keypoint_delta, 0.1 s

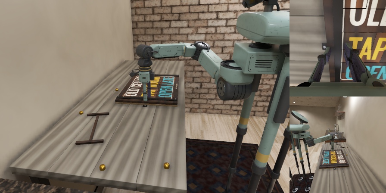R -9 437 940, 0 100 -1, 18 1 98, 38. Base. Camera 479, -2 42 91, 100 4 0

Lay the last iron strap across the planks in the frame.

R500499500500499500500499500 B500500500
